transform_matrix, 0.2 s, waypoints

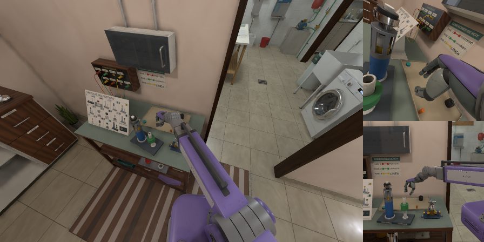R 605 379 175, 8 27 -96, 82 53 22, 31, tips 15 23 122, 24 69 123, 6 69 123, -9 31 78, -18 32 70. Base. Head 4 49. Camera 33 177 863, 65 4 -76, 7 -100 0
matrix: -0.568 0.819 0.081 0.605 0.804 0.531 0.267 0.379 0.176 0.217 -0.960 0.175; gripper: 0.031; thumb: 0.015 0.023 0.122; index: 0.024 0.069 0.123; middle: 0.006 0.069 0.123; ring: -0.009 0.031 0.078; little: -0.018 0.032 0.070
base: 0.000 0.000 0.000
head: 0.068 0.856

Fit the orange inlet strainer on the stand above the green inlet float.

matrix: -0.481 0.869 0.116 0.630 0.873 0.462 0.156 0.344 0.082 0.177 -0.981 0.147; gripper: 0.029; thumb: 0.015 0.026 0.121; ring: -0.009 0.031 0.077
